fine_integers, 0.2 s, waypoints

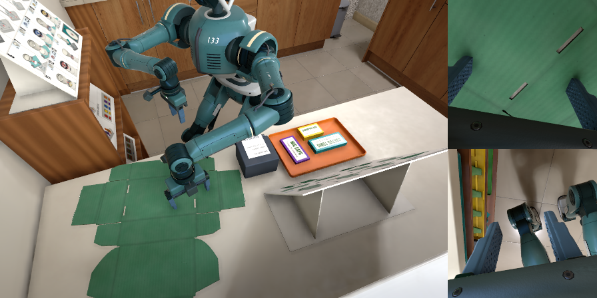R 353 69 73, 0 0 -100, -13 -99 0, 50. L 544 336 15, 0 0 -100, -96 27 0, 110. Base. Camera 727 688 717, -44 -45 -78, -67 74 -4
35307,6874,7254,31318,-2057,-59,5018,54408,33578,1510,-19012,24976,52,10993,0,0,0

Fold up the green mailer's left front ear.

48890,9761,5883,31722,4568,4128,17,50234,33748,3826,-21307,23137,52,4233,7,20,8
